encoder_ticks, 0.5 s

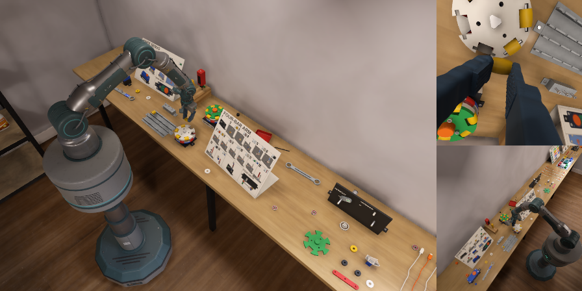R joints 59 62 88 19 33 -29, 376 -486 955, 13 12 -98, 70 69 18, 23. Torso joints 427. Base. Camera -943 -486 2235, 64 -9 -77, -16 -99 -1
2716,2757,3046,2260,2424,1715,23,427,0,0,2048

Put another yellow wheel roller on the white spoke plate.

2742,2808,3015,2273,2391,1766,15,427,0,0,2048
